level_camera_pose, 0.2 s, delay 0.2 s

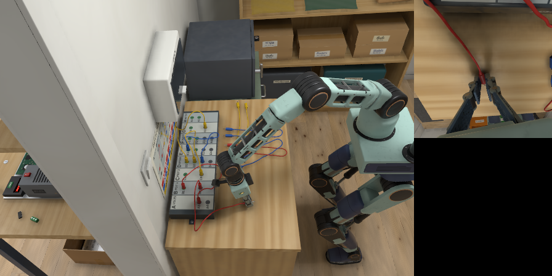R 44 1221 715, 24 97 5, -20 0 98, 13. Base. Camera 2005, -7 75 65, 100 10 0
R511805429524597505480500598013 B500500500

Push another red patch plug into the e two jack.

R511805430523597508471499596000
